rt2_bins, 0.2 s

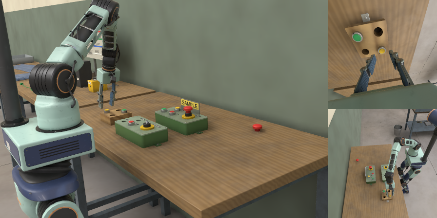R 413 516 92, -3 32 -95, -100 -10 0, 48. Base. Camera -275 -1117 522, 51 82 -27, 84 -54 -7

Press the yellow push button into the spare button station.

0 128 128 120 128 128 130 171 128 128 128
